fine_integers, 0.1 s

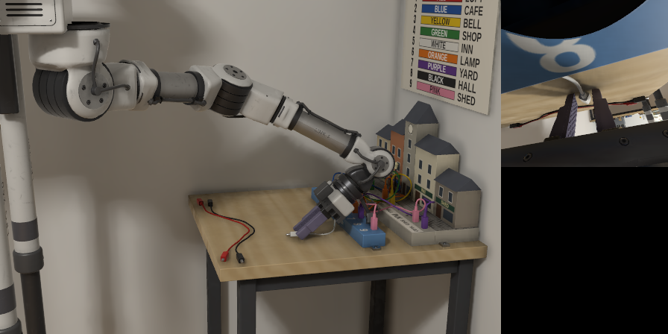R 691 163 15, -74 6 -68, -8 -100 0, 23. Base. Camera 318 -1146 517, 19 95 -25, 98 -19 0
69058,16348,1547,-28432,1155,12517,2277,0,0,0

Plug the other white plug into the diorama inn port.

69051,16346,1349,-28447,1149,12462,0,2,0,0
